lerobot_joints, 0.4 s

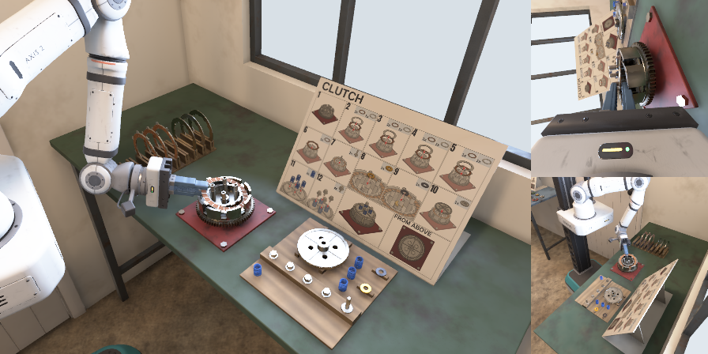R joints -30 68 136 -119 91 111, 479 13 80, 82 -54 -18, -15 10 -98, 8. Torso joints 591. Camera 188 -643 672, 45 64 -62, 82 -57 1
{"j1.pos": -29.5, "j2.pos": 68.0, "j3.pos": 135.6, "j4.pos": -118.8, "j5.pos": 90.6, "j6.pos": 111.1, "grip.pos": 7, "t1.pos": 590.6}

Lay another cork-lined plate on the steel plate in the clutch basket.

{"j1.pos": -31.6, "j2.pos": 67.7, "j3.pos": 136.6, "j4.pos": -116.9, "j5.pos": 90.1, "j6.pos": 112.0, "grip.pos": 8, "t1.pos": 590.4}
